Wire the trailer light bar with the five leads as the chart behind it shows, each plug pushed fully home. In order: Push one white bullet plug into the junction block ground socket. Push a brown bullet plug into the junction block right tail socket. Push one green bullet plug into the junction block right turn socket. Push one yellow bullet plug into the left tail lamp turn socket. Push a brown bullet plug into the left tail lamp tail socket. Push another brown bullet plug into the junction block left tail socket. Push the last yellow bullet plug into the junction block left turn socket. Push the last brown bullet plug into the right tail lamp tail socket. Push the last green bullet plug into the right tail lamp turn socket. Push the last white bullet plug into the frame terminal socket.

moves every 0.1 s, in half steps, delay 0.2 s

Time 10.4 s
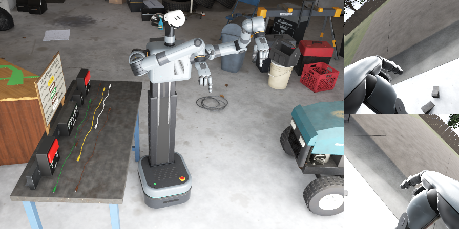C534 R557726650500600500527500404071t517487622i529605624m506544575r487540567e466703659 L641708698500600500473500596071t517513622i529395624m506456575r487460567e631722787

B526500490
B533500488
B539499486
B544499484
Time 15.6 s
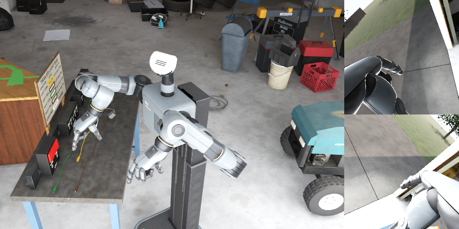C534 R417726525500600500413500451071t517487622i529605624m506544575r487540567e404704613 L484708455500600500587500550071t517513622i529395624m506456575r487460567e571722488

B500499460
R502500499 L503500500 B500499469
B500499477
L503500497 B500499486
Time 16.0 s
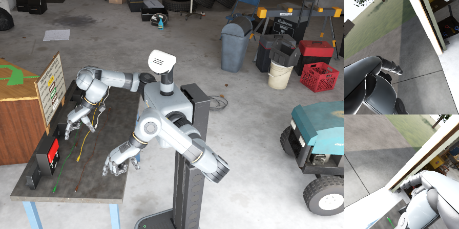C534 R408726540500600500407500463071t517487622i529605624m506544575r487540567e407703630 L464708461500600500593500537071t517513622i529395624m506456575r487460567e553722481

R503500497 L506500498 B499499494
L504500499
hold
hold
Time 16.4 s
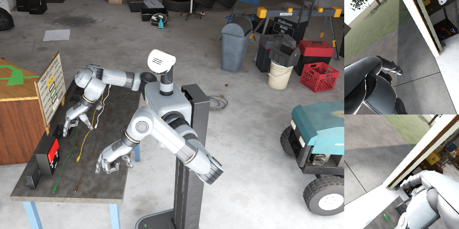C534 R405726543500600500406500467071t517487622i529605624m506544575r487540567e408703635 L459708463500600500594500534071t517513622i529395624m506456575r487460567e547722479

hold
hold
B500500500 E493500
E473501
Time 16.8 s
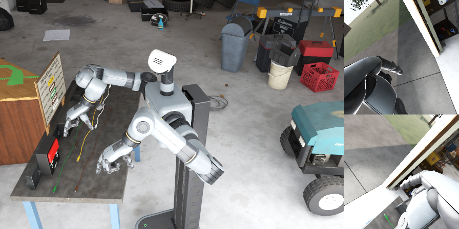C534 R406726543500600500406500467071t517487622i529605624m506544575r487540567e408703635 L460708463500600500594500534071t517513622i529395624m506456575r487460567e547722479

E443502
E410504
E382505
E362505
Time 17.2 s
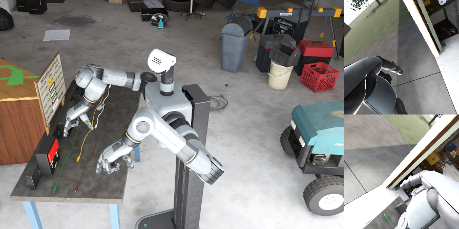C534 R406726543500600501406500467071t517487622i529605624m506544575r487540567e408703635 L460708463500600500594500534071t517513622i529395624m506456575r487460567e547722479

E353505
E356505
E370505
E395504
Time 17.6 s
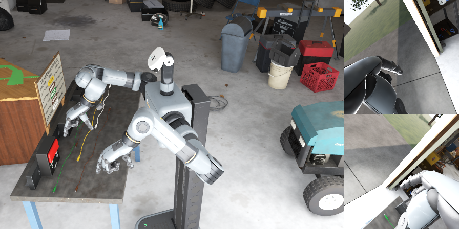C534 R406726543500600500406500467071t517487622i529605624m506544575r487540567e408703635 L460708463500600500594500534071t517513622i529395624m506456575r487460567e547722479

E428503
hold
hold
hold
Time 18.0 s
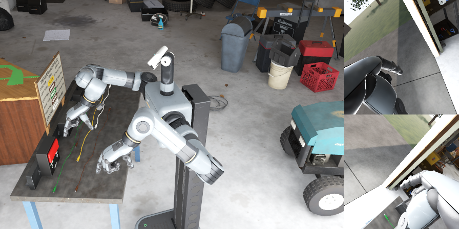C534 R406726543500600500406500467071t517487622i529605624m506544575r487540567e408703635 L460708463500600500594500534071t517513622i529395624m506456575r487460567e547722479

hold
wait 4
R504502499497500497500
R511506496494500491500
R518508491490502487500
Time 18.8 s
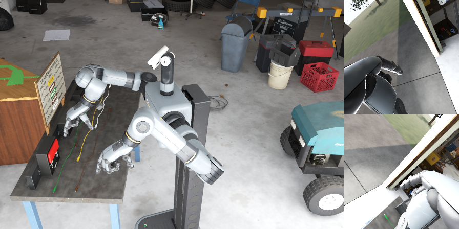C534 R406726543500600500406500467071t517487622i529605624m506544575r487540567e408703635 L460708463500600500594500534071t517513622i529395624m506456575r487460567e547722479

R525512488486502480500e496512506
R535514484482504471500e495516508
R541512484477506464500e494522511
R548508481474508456500e492528514
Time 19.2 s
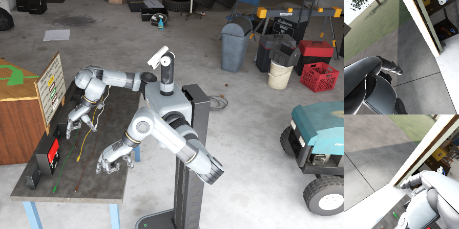C534 R410728541510599493406507467071t517487622i529605624m506544575r487540567e408706635 L460708463500600500594500534071t517513622i529395624m506456575r487460567e547722479

R557502480473510448500e492536512
R561494480470514441500e491542516
R564482482471518432500e492546518
R563468484471522421500e494548522
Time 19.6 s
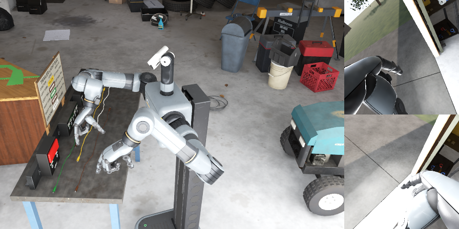C534 R422729536539588474410531470071t517487622i529605624m506544575r487540567e406712637 L460708463500600500594500534071t517513622i529395624m506456575r487460567e547722479

R558454488474526411500e495554521
R547438494477528402500e497556525
R532422500482530393500e499558526
R512410508489532384500e503564529
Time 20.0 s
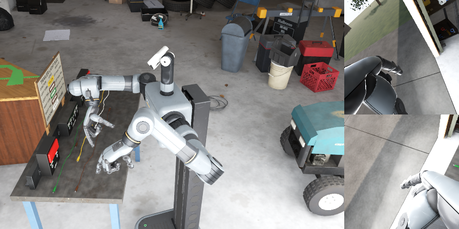C534 R436722532573547450435571472071t517487622i529605624m506544575r487540567e405722641 L460708463500600500594500534071t517513622i529395624m506456575r487460567e547722479

R485404517494530374500e506566528
R457404523499526365500e511570532
R428410530503522359500e515572533
R404420540506518356500e519570538
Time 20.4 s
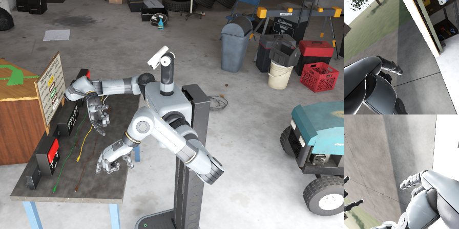C534 R440700532568477430505596473071t517487622i529605624m506544575r487540567e405734647 L460708463500600500594500534071t517513622i529395624m506456575r487460567e547722479

R383438546507512353500e523570538
R368460552503506353500e528568538
R358484555500504356500e532566539
R358512555498504363500e535562540
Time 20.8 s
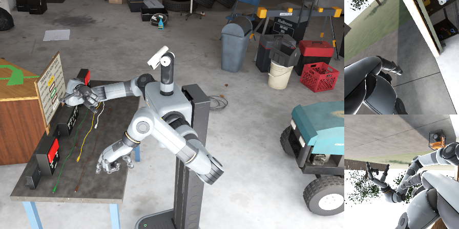C534 R418681539505439421584545471071t517487622i529605624m506544575r487540567e409748656 L460708463500600500594500534071t517513622i529395624m506456575r487460567e547722479

R370542551499506371500e537558539
R390570543504510385500e538552537
R419594534515512400500
R448612527523512411500e537538533
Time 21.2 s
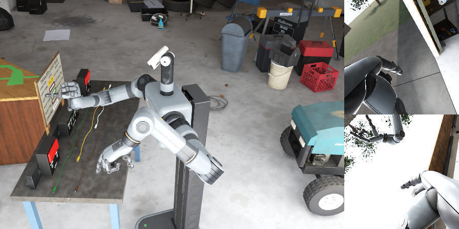C534 R386684551449466421582452468071t517487622i529605624m506544575r487540567e415760665 L460708463500600500594500534071t517513622i529395624m506456575r487460567e547722479

R474624521529510420500e537536529
R495632521535506426500e534528527
R507634529540504431500e531522531
R515634537540504433500e529516530
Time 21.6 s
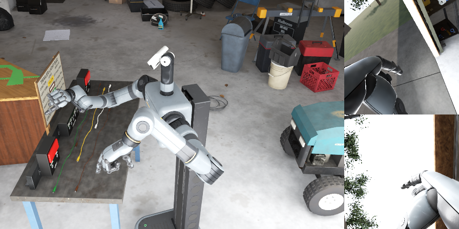C534 R372709557438520425531418452071t517487622i529605624m506544575r487540567e423768673 L460708463500600500594500534071t517513622i529395624m506456575r487460567e547722479

R515628550540508433500e524510529
R511618562540514433500e522506528
R509610572538518433500e518502525
R504598582535524437500e518500523
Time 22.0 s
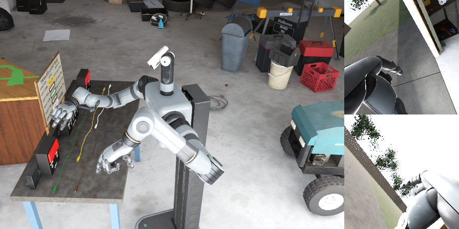C534 R375740565459569440488431429071t517487622i529605624m506544575r487540567e430772679 L460708463500600500594500534071t517513622i529395624m506456575r487460567e547722479

R500586588534530439500e515500522
R499574591531534443500e512498519
R500562592529536448500e511496517
R501552592529538452500e510496515
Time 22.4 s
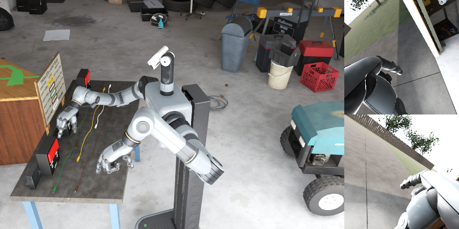C534 R377763584491594466448467421071t517487622i529605624m506544575r487540567e434773685 L460708463500600500594500534071t517513622i529395624m506456575r487460567e547722479

R504544587526538457500e508494514
R507536579524536463500e507496512
R509528572524532467500e506496510
R510522563521528472500e504496509
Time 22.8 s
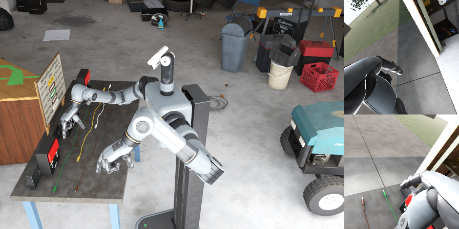C534 R379776604520597484423505437071t517487622i529605624m506544575r487540567e438773689 L460708463500600500594500534071t517513622i529395624m506456575r487460567e547722479

R508516555517524476500e503496507
R507512546514522482500e503496507
R506510536513518484500e502496506
R506506528510512487500e501498502
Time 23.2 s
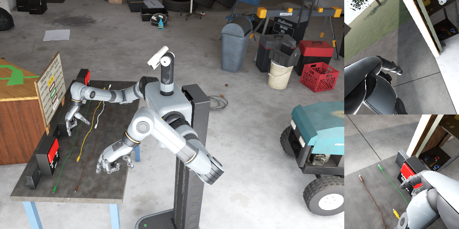C534 R382781618538592492415531457071t517487622i529605624m506544575r487540567e439773691 L460708463500600500594500534071t517513622i529395624m506456575r487460567e547722479

R505504517506508493500
R501502508
R499500503502500499500
hold
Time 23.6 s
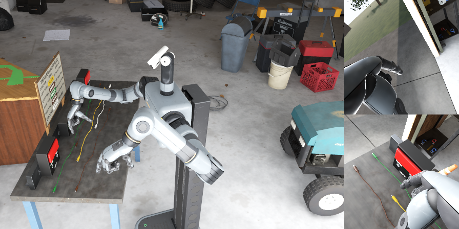C534 R384782625546589494415542469071t517487622i529605624m506544575r487540567e440772692 L460708463500600500594500534071t517513622i529395624m506456575r487460567e547722479

hold
R502512527499506503500t500504501i499491501e524488534
R502526555496514506500t500510502i499485502e553486554
R503538580492518507500t500510501i499485497
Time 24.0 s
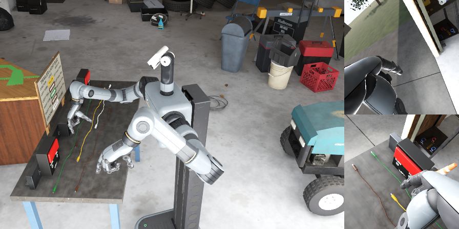C534 R384782625546589494415542469071t517487622i529605624m506544575r487540567e440772692 L460708463500600500594500534071t517513622i529395624m506456575r487460567e547722479

R505546595493520509500t500511500i499487491
R505550601493522509500t500511495i499488485
R503550600493522509500t500513488i499489488
R502550598494522511500t500512485i499490493
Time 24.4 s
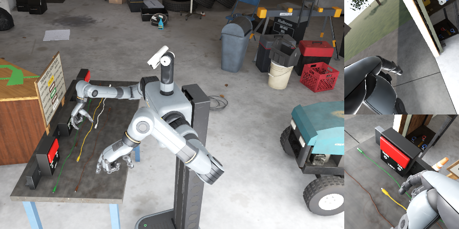C534 R384790641540590485409536479050t517499624i527586621m506544575r487540567e455772703 L460708463500600500594500534071t517513622i529395624m506456575r487460567e547722479

R504550597494522511500t500510489i499490498
R504550599493522509500t500510495i500495500
R504550599495520509500t500510498i500495500
R504550599495520508500i500499500
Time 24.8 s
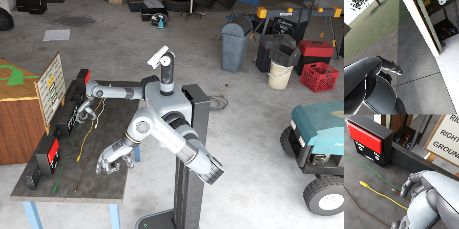C534 R383801662529592473404528492026t517515609i526572609m506544575r487540567e476775706 L460708463500600500594500534071t517513622i529395624m506456575r487460567e547722479

R504550597495520508500t500502499i499495498m500500499r500500498
R504550597493520509500t500497500i500498500m500499500r500500499
R504550597493520509500t500501500m500499500
R504550597495520508500t500503500i500500501m500500501
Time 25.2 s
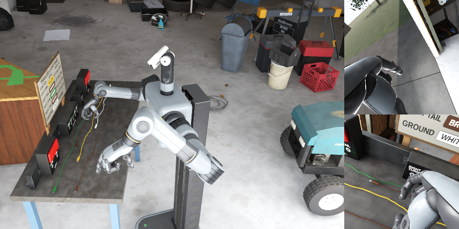C534 R384812683519592465403522506015t517524607i526567609m506544575r487540567e488778704 L460708463500600500594500534071t517513622i529395624m506456575r487460567e547722479

R503554591495520508500t500504500m500501500
R503564568495518508500t500505499i499494498m500500499
R502572538496514506500t501511497i499489495m500500497r500500497
R501568508498510505500t500501500i500501500m500500501r500500501
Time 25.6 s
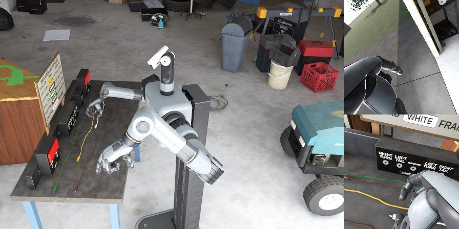C534 R384823704507590458403516519013t517525607i526566609m506544575r487540566e493779702 L460708463500600500594500534071t517513622i529395624m506456575r487460567e547722479

R500556489500508504500t500497501m500500501
R501532487
R500510496
hold
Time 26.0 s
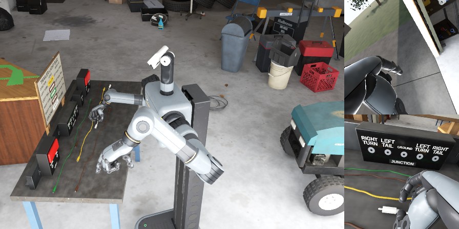C534 R384838708500589455405513527007t518530607i525563608m506544575r487540566e493784697 L460708463500600500594500534071t517513622i529395624m506456575r487460567e547722479

R500500500
hold
R499504496
R496506495
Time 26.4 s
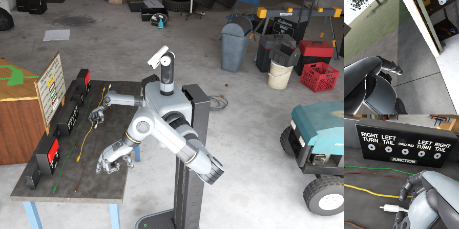C534 R384839708499589455405513528011t517527607i526565609m506544575r487540567e493784696 L460708463500600500594500534071t517513622i529395624m506456575r487460567e547722479

R496508495
R497510497499500498500
R497510497
R497508497
